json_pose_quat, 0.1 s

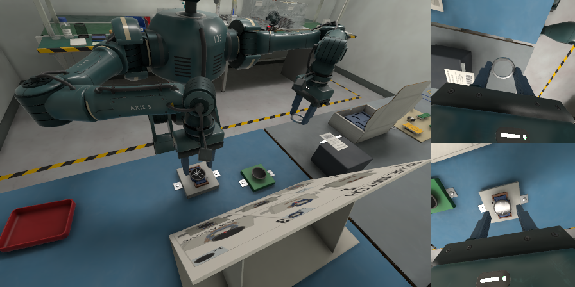R 446 -128 68, 1 1 -100, 0 -100 -1, 55. L 399 252 118, 0 1 -100, -100 3 0, 48. Base. Camera 753 -258 470, -63 36 -69, 42 90 9
{"right": {"position": [0.446, -0.128, 0.068], "rotation": [0.004, -1.000, 0.002, -0.003], "gripper": 0.055}, "left": {"position": [0.399, 0.252, 0.118], "rotation": [0.000, -0.696, 0.718, 0.003], "gripper": 0.048}, "base": [0.000, 0.000, 0.000]}

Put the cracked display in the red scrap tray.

{"right": {"position": [0.445, -0.127, 0.062]}, "left": {"gripper": 0.030}}
